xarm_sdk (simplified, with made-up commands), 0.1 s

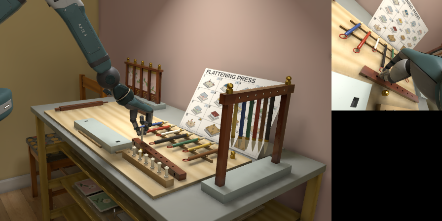R 579 213 76, 6 0 -100, 92 39 5, 0, tips 15 37 124, 16 56 126, 7 45 64. Base. Camera 654 -841 462, 1 96 -28, 100 1 5
arm.set_servo_cartesian([579.1, 213.4, 76.1, 177.1, 1.5, 112.7])
arm.set_gripper_position(0)
arm.move_thumb(15.1, 36.5, 124.1)
arm.move_index(16.2, 55.7, 125.6)
arm.move_middle(6.7, 45.0, 64.1)
base.move(0.0, 0.0, 0.0)

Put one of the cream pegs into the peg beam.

arm.set_servo_cartesian([578.5, 213.3, 74.5, 176.7, 1.3, 112.4])
arm.set_gripper_position(5)
arm.move_thumb(16.0, 42.9, 122.2)
arm.move_index(17.0, 49.8, 123.6)
arm.move_middle(6.7, 45.0, 64.8)
